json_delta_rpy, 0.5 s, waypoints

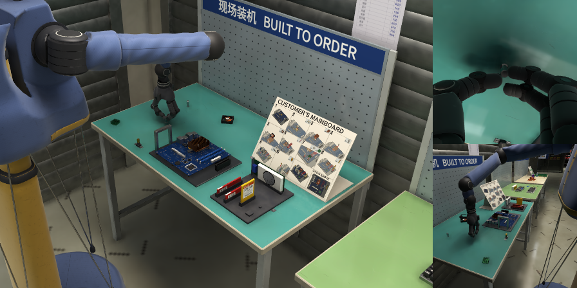R 705 17 23, 0 1 -100, 23 -97 -1, 4, tips 0 -16 159, 15 13 161, -15 8 159. Base. Camera -777 -1670 1309, 62 56 -54, 67 -74 1

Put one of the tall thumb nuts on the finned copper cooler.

{"arm": {"position": {"x": -31.8, "y": -70.0, "z": 60.9}, "rotation": {"roll": 0.2, "pitch": -0.3, "yaw": 6.3}, "grip": 0.00, "thumb": {"thumb_x": 0.0, "thumb_y": 3.9, "thumb_z": -2.0}, "index": {"index_x": 0.0, "index_y": -4.0, "index_z": -1.6}, "middle": {"middle_x": 0.0, "middle_y": -0.2, "middle_z": 0.1}}, "base": {"forward": -0.2, "left": 0.1, "turn_left": 0.0}}
